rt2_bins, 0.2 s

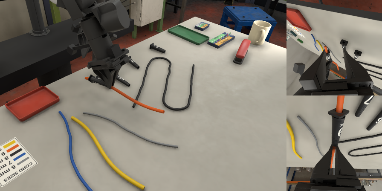R 521 -129 73, 45 7 -89, -4 100 6, 8. L 356 -61 73, 50 -53 -69, 14 83 -54, 43. Camera 914 -521 497, -43 63 -64, 79 61 6

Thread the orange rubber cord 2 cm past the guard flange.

0 158 128 117 125 125 144 255 138 135 124 155 137 129 109
